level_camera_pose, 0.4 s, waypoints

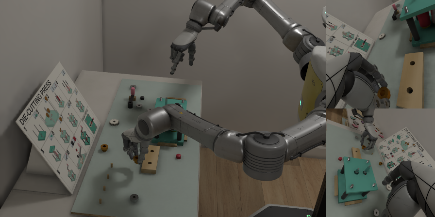R 115 725 1535, 0 100 0, -71 0 -70, 68, tips 9 -7 133, 16 109 135, 7 47 80, -11 44 72. L -42 893 1163, 0 100 0, 57 0 -82, 19, tips 16 -32 134, 26 -68 135, 6 -67 135, -11 -45 61. Base. Camera 958, 3 51 86, 100 -5 0
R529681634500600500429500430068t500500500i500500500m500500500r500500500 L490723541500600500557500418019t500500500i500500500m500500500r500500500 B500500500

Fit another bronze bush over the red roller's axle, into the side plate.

Ri500499500 L497711558500600501557501418004t500489498i499505499m500504499
